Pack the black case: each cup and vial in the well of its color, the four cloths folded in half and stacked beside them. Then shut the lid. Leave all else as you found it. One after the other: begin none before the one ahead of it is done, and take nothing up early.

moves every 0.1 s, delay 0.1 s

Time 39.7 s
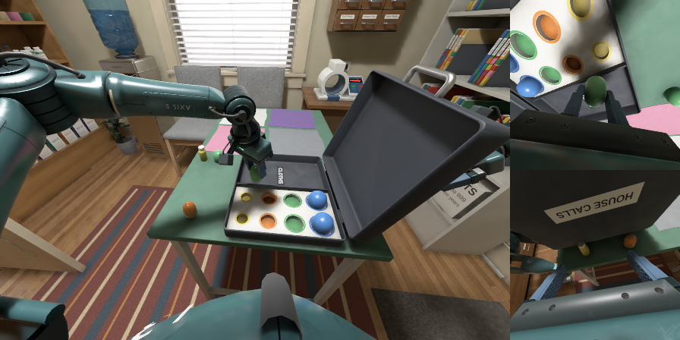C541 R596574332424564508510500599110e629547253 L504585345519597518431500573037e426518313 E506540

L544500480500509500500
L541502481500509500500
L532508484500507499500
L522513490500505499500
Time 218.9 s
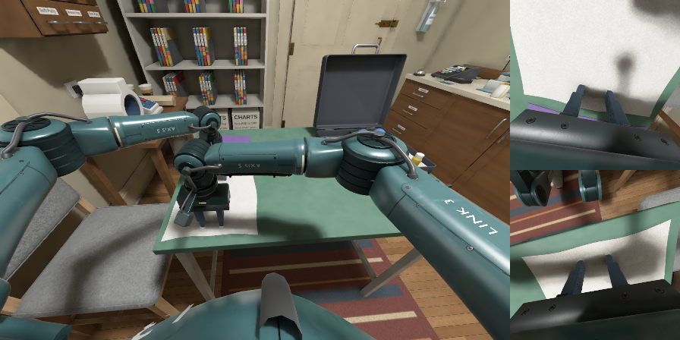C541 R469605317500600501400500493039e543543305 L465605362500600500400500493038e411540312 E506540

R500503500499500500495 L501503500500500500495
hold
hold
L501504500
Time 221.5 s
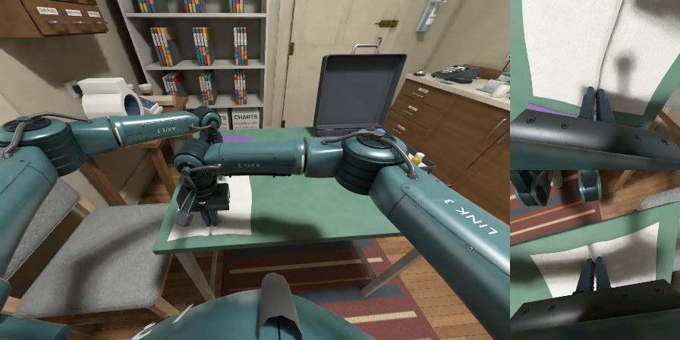C541 R469605317500600500400500493002e543543305 L466605362500600500400500492002e411540312 E506540

R501503500500500500500
hold
R500504500
L500503500
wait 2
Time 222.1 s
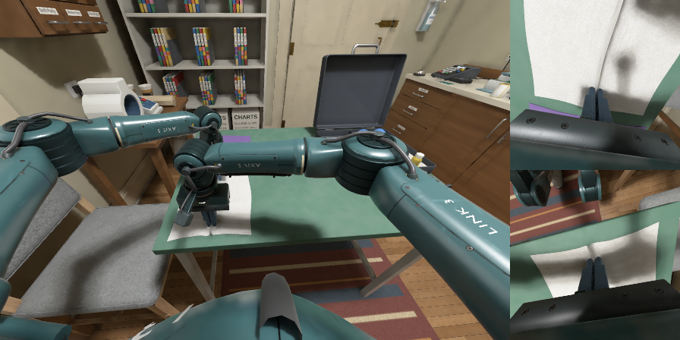C541 R469605317500600500400500493002e543543305 L466605362500600500400500492002e411540312 E506540

R501499500 L500498500
R501493500 L500493500
R500485500 L500485500
R499480500 L500480499
R500479500 L500479500
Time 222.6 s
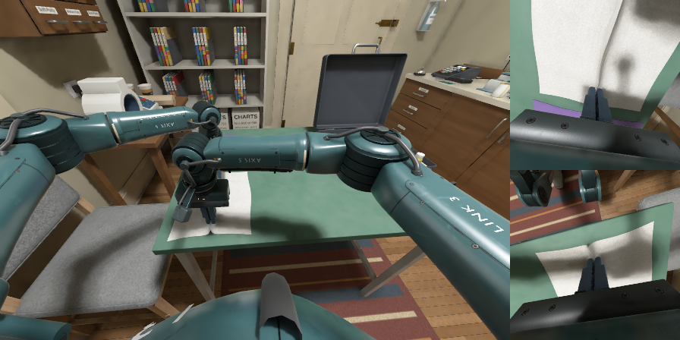C541 R469600317500600500400500493002e544540305 L466599361500600500400500493002e411538311 E506540

R500479500 L500479500
R500479500 L500479500
R500479499 L500479500
R500478500 L500479500
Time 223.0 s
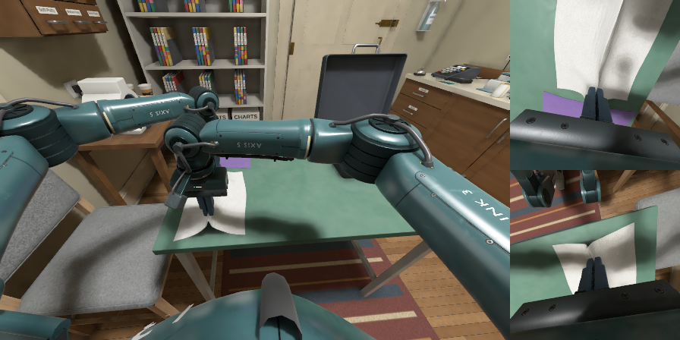C541 R469591317500600500400500493002e544535305 L466590361500600500400500493002e410534311 E506540

R500479500 L500479500
R500479501 L500479501
R501480502500499500500 L501480503501501499500
R502481505501499500500 L502481505
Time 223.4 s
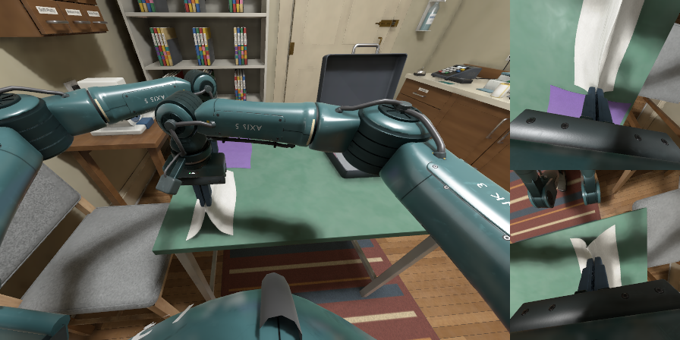C541 R469581317500600500400500493002e544531304 L466581362500600501400500493002e411530310 E506540

R503482507502500500500 L503482507502500500500
R504482509503500500500 L504482509504500501500
R504483511504500501500 L504483511504500501500
R505484513505500501500 L504484513505500500500
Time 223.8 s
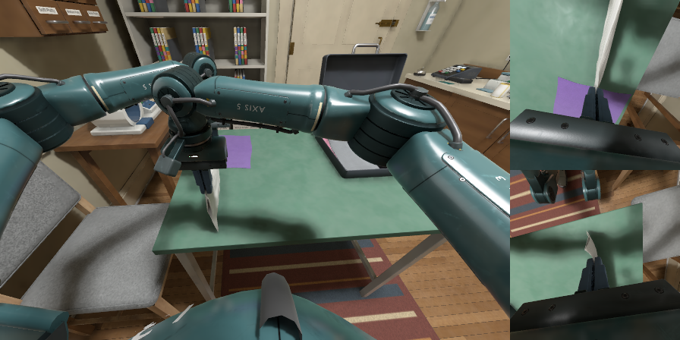C541 R471574321500600504400500492002e545526304 L467574365500600505400500493002e414527311 E506540

R505484514505500500500 L505485514505500500500
R505485513505500500500 L505486513505500500500
R504488511504500500500 L505488511504500500500
R503491508503500500500 L503490509503500500500
